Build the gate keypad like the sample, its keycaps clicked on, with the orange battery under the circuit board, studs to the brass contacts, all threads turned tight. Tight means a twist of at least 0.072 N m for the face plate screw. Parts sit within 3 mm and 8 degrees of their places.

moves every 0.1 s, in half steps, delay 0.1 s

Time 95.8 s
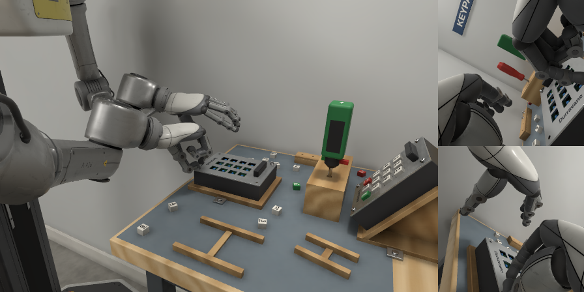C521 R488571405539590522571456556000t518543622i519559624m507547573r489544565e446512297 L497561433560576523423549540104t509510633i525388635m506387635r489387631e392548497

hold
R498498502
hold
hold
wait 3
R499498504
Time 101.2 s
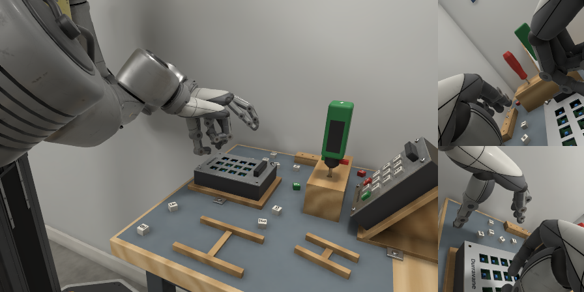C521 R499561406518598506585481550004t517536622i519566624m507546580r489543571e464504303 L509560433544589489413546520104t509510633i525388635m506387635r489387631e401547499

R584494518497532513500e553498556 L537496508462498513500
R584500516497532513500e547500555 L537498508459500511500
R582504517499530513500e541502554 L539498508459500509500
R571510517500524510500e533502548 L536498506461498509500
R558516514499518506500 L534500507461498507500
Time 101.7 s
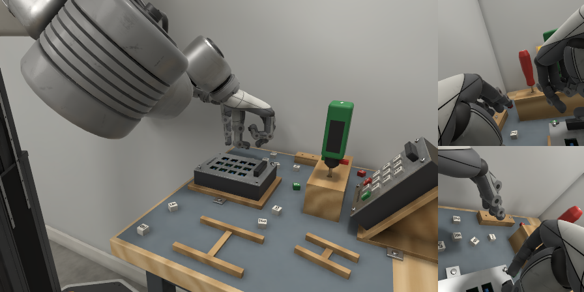C521 R521561410506600501597494524004t517536622i519566624m507546580r489543571e477504316 L520560433534583456408539503104t509510633i525388635m506387635r489387631e407545503

R537520508498510502500 L530500506466498505500
R519518504500506500500 L521498503474500504500
R506510501 L511498502486500501500
hold
R498500498500500500500
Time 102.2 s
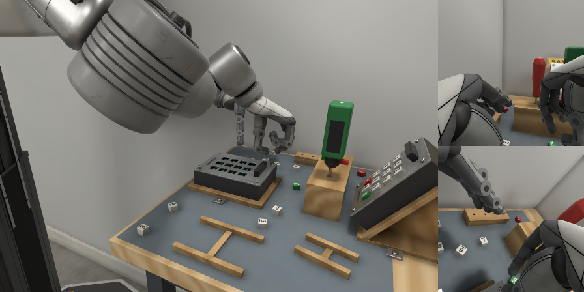C521 R531566412502600500599498514004t517536622i519566624m507546580r489543571e480506323 L527560433530570435406534493104t509510633i525388635m506387635r489387631e411544504

hold
R498498500
hold
R498506502500506500500
R500514502500510498500
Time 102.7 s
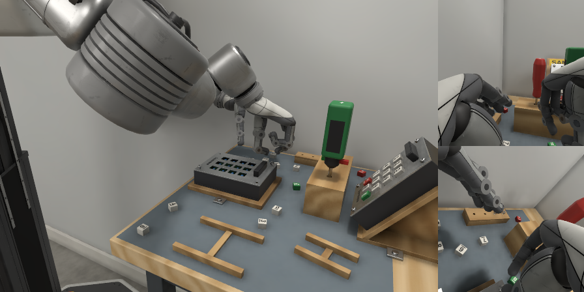C521 R531566412501600500599499513004t517536622i519566624m507546580r489543571e479506324 L527559433531570435406534493104t509510633i525388635m506387635r489387631e411544504

R498518500500510498500
R498516500500506500500
R500516500
R498514500
R496508501
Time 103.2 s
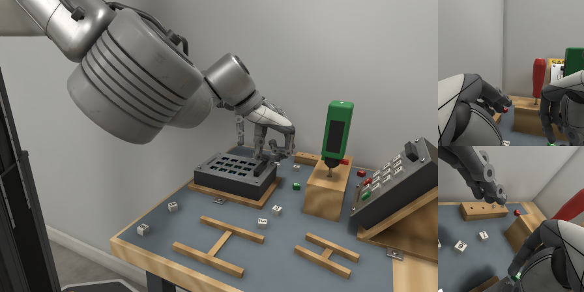C521 R531571412502600500600498508004t517536622i519566624m507546580r489543571e478509325 L527559433531570436406534493104t509510633i525388635m506387635r489387631e411544504

hold
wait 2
Rt501504500i500497500
Rt501505500i500495500
Rt501505500
Rt501505500i501495500
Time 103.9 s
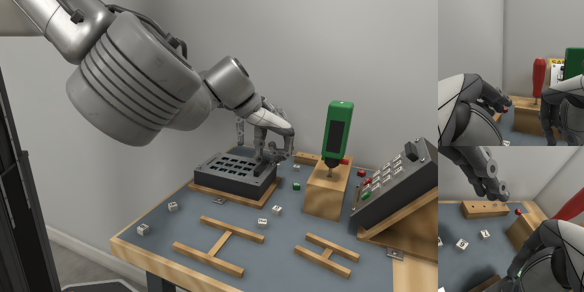C521 R531572412502600500600498508000t518540623i519563624m507546580r489543571e478510326 L527559433531570436406534493104t509510633i525388635m506387635r489387631e411544504

Rt501505500i501495500
Rt500501500i500497500
Rt500503498i500497498m500501499r500500499
Rt500504498m500500497r500500497
R498496500t501506498i501496498m500500497
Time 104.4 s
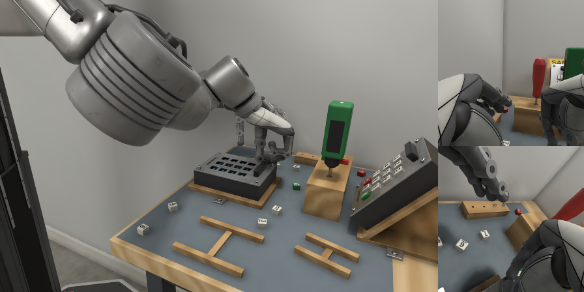C521 R531572412502600500600498508000t518541623i519560624m507547578r489543570e478510326 L527560433531570436406534493104t509510633i525388635m506387635r489387631e411544504

R498490500m500500497r500500497
R498486500m500500497r500501498
R498486500e508490500
R498482498502502500500e505490495
R495478495508504500500r500500499e499492486
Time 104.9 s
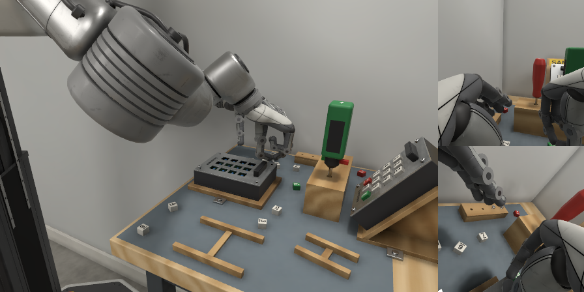C521 R531569412502600500600498508000t518542623i519561624m507547575r489544567e478509325 L527559433531570436406534493104t509510633i525388635m506387635r489387631e411544504

R493476487515508501500
R489474478523512501500
R483474469531514501500
R480478464537518500500
R481482461540520497500
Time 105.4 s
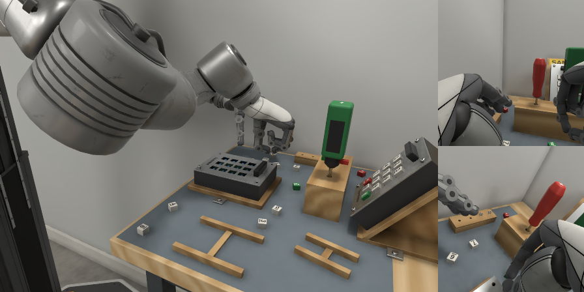C521 R529563407502598521600499497000t518543623i519561624m507547574r489544566e473508316 L527559433531570435406534493104t509510633i525388635m506387635r489387631e411544504

R482486463540520495500
R480490464540520495500e421518450
R478496464541520493500e412522456
R478500466543520490500
R478506466543520489500
